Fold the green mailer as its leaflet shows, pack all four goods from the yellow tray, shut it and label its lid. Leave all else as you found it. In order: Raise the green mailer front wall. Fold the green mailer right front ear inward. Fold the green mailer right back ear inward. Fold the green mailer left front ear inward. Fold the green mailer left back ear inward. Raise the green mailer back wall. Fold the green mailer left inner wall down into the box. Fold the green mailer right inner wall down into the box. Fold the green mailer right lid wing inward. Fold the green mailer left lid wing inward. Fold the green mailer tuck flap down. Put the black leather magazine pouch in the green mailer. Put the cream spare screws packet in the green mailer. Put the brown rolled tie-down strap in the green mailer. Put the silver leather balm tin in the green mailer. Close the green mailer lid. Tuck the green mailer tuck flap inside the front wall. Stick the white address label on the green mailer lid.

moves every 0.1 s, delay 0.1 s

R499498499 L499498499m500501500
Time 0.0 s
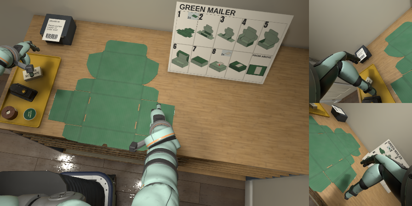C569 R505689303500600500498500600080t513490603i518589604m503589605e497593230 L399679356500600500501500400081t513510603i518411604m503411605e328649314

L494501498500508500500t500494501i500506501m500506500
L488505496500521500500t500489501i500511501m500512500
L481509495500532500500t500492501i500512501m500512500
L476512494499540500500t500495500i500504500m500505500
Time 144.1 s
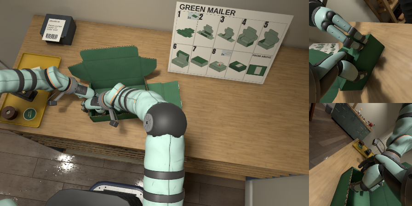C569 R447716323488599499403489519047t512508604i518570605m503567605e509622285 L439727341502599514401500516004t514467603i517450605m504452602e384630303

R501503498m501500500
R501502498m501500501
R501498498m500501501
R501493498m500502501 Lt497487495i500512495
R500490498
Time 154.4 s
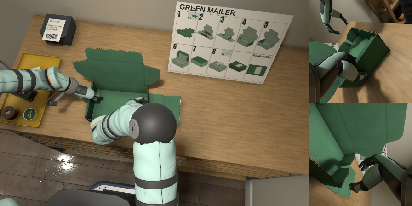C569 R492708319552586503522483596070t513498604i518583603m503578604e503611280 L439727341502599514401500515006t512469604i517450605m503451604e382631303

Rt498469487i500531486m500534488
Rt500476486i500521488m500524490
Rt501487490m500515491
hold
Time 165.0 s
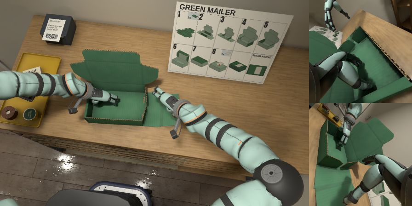C569 R518708328483597519429475566080t513482599i518597600m504598601e567627253 L454732335497600500401497488060t513497604i518424605m503425605e396632304

R507501500499495503500 L498507498
R500499501
Lm501499501
L498507499m501499501
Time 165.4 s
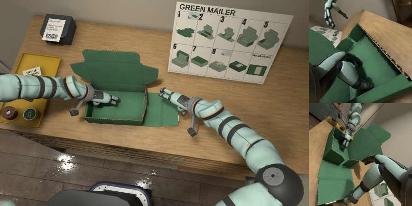C569 R520708328480596517427474563080t513482599i518597600m504598601e567628253 L454732335499600501401499488060t513497604i518424605m503425604e395633304

hold
Li499500500
R499499501
Li499500501m501498502
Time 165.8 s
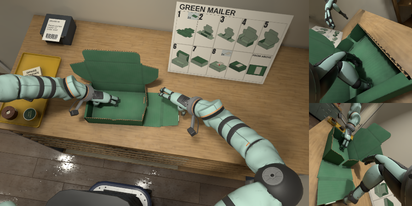C569 R520708328480596517427474563080t513482599i518597600m504598601e567628253 L454732335500600501401500488060t513497604i518424605m503425604e394633304

R499499501
hold
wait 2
Rt500501501i500499501m500499501
Rt500503502i500496503m500497502
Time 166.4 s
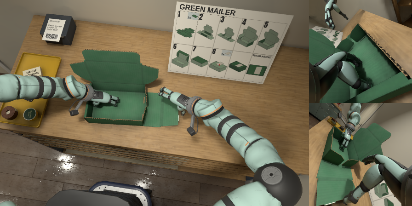C569 R520708328480596517427474563080t512482600i518597600m504597601e567629254 L454732335500600501401500488060t513497604i518424606m503425605e394633304

Rt500506503i500493504m500494503 Li498500499
Rt500507503i500493503m500493503 Lm501497501
Ri500495502m500495503
hold
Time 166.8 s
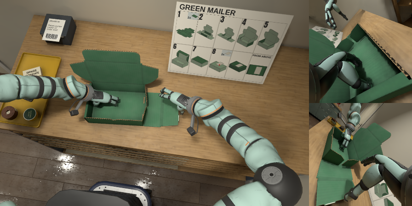C569 R520708328480596517427474563080t512488602i518590604m504591604e567629254 L454732335500600501401500488060t513497604i517424605m504425605e394633304

Lm500497502
hold
Lm500496502
Li500501500
hold
Li500501501m500496503
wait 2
Lm500495502
Li501500500
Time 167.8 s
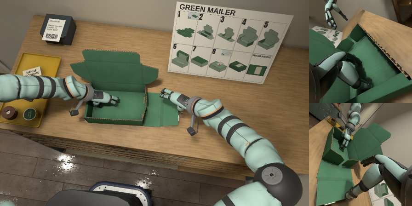C569 R520708328480596517427474563080t512490603i518589604m504590605e567628254 L454732336500600501401500488060t513497604i518424606m504425605e394633304

hold
hold
hold
Lm500494502
hold
Lm499494502
hold
hold
Li500501499
hold
hold
Li500499500m499493502
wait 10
Lm499492501
hold
hold
hold
Lm499493502
hold
hold
Li500501501
hold
hold
Lm499493502
hold
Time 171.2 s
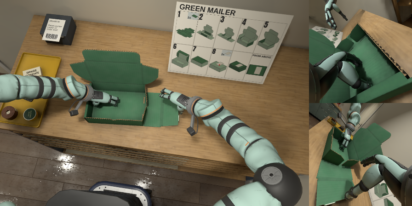C569 R520708328480596517427474563080t512490603i518589604m504590605e567628254 L454732335500600501401500488060t513497604i518425605m504424605e394633304

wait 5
Lm500492502
hold
hold
Li500500499
hold
hold
Lm499492502
hold
R501502503t500509502i500493502m500496500
R505510509501501501500t500515502i500487502m500490500 L499507498499500502500
R510519512504502504500t500516501i500486501m500489500
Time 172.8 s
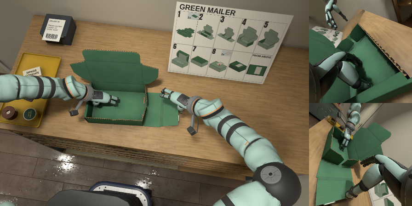C569 R521711331479596519428472563069t512500605i518580606m504583605e567631255 L454732335500600501401501488060t513497604i518425605m503424605e394633304

R516529507507501508500t500511500i500490500m500489500 L499508499499500501500i500500501
R519535500509500510500t500503500i500494499m500489500 L499508499499500501500
R514535497510500511500t500502500m500495500 L499508499499500501500
R504530497509500510500i500498500m500496500
